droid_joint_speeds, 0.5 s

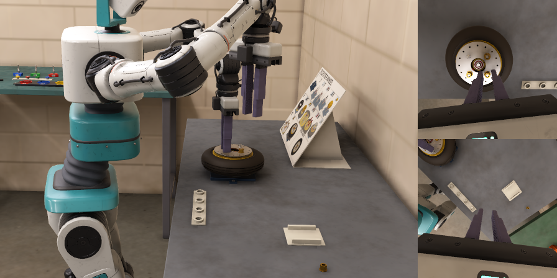R joints 118 66 -88 106 110 -113 16, 383 -334 1151, 0 0 -100, 49 -87 0, 24. L joints 99 13 -102 98 -83 79 -101, 408 4 946, 0 0 -100, -7 -100 0, 22. Torso joints 390. Base. Camera -3 -1583 1486, 21 93 -30, 98 -21 2

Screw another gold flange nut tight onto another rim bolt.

[0.00, 0.00, 0.00, 0.00, 0.00, 0.00, 0.00, 0.81, 0.08, -0.01, -0.09, 0.01, 0.07, -0.09, 2.18, 0.83, -0.001, 0.000, 0.000, 0.000]
